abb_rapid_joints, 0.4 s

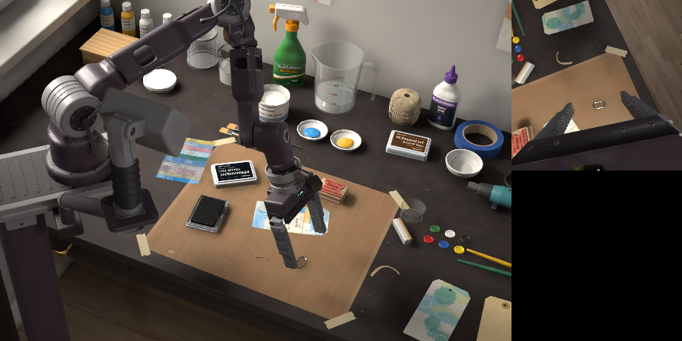R joints -15 68 -43 124 -53 -31 -74, 501 -187 62, 20 -27 -94, -81 -59 0, 103. Camera -18 -1192 1297, 28 68 -68, 94 -35 3
MoveAbsJ [-15.0,68.4,-43.3,124.3,-52.8,-30.5,-74.4], vmax, fine, tool0;
g_MoveTo 103.2;

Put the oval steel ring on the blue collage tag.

MoveAbsJ [-14.6,68.6,-43.6,124.3,-53.1,-30.7,-74.5], vmax, fine, tool0;
